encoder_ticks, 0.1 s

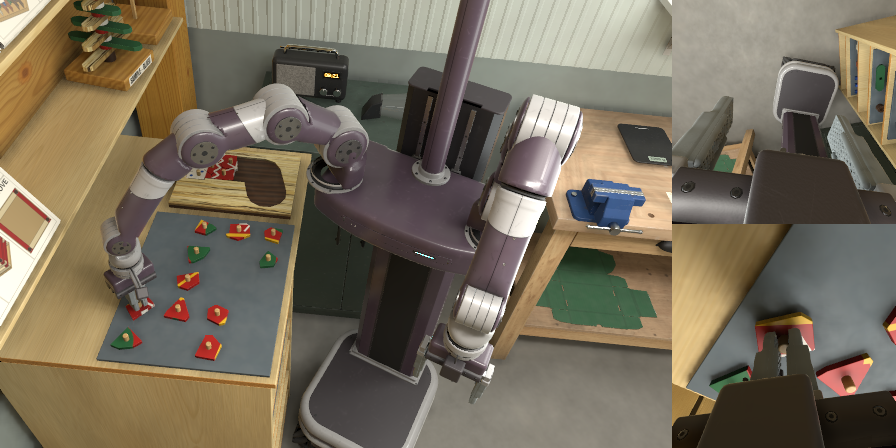R joints 39 57 28 60 0 35 70, 434 -493 36, 0 0 -100, -95 33 0, 11. L joints 3 12 23 111 0 34 -3, 395 207 235, 0 0 -100, 0 -100 0, 94. Torso joints 874. Base. Camera 950 193 1127, -64 -27 -72, -45 89 7
2494,2699,2363,2731,2050,2444,2841,11,2085,2183,2309,3308,2048,2440,2011,94,874,0,0,2048

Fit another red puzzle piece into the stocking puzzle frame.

2503,2642,2374,2773,2050,2448,2852,0,2085,2182,2310,3309,2048,2439,2011,94,874,0,0,2048
